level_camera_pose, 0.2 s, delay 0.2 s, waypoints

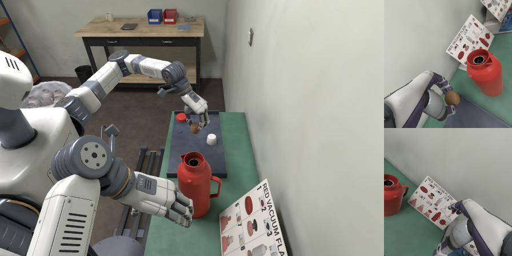R -77 463 254, 0 100 0, 100 0 5, 96, tips 15 -12 123, 21 106 124, 4 106 125, -13 107 122, -28 104 102. L 6 577 688, 0 100 0, -84 -1 54, 30, tips 15 -23 124, 24 -68 125, 6 -67 125, -10 -43 56, -22 -42 51. Base. Camera 1716, -1 65 76, 100 2 0
R481616313500600500600500505096t500500500i500500500m500500500r500500500l500500500 L501644422500600500416499554030t500500500i500500500m500500500r500500500l500500500 B500500500

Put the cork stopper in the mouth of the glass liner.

L501636397500600500416500553015t502482496i499510497m500508497l501501501
